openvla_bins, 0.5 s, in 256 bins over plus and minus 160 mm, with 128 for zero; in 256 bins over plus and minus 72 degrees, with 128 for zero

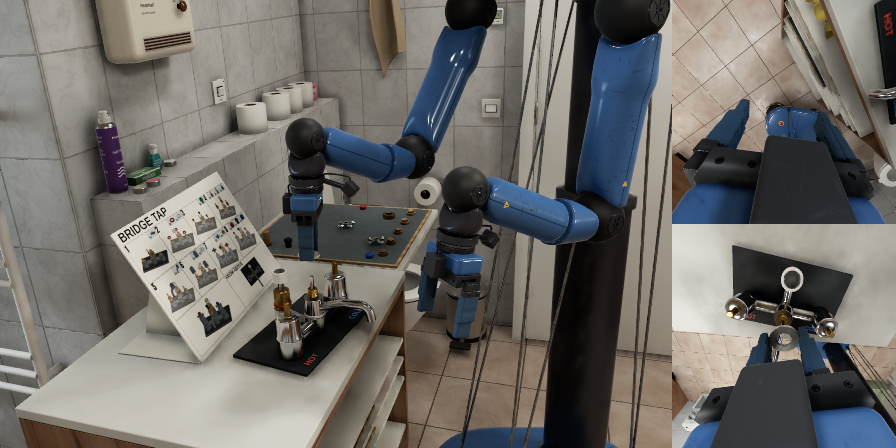R -54 52 1215, 1 95 31, 11 -31 94, 40. L 182 158 1048, -11 96 27, -44 -29 85, 94. Base. Camera 1564, -7 -93 -36

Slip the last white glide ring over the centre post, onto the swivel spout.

129 136 124 132 128 123 88 128 128 128 128 128 128 255 128 128 128
